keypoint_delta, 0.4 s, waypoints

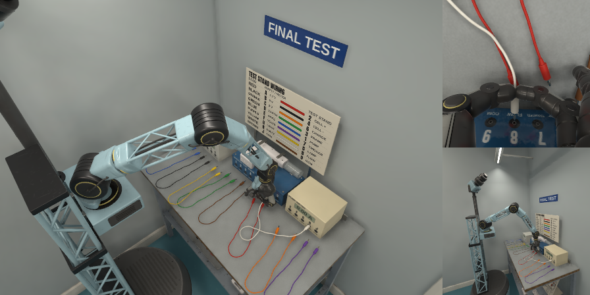R 166 1299 939, 1 100 1, -65 0 76, 0, tips 0 -12 159, 30 94 176, 0 8 161, -30 95 177. Camera 1326, -3 69 72, 100 4 0

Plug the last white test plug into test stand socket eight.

R500498500500500501500500501t500506496i500501500m500490494r500500500
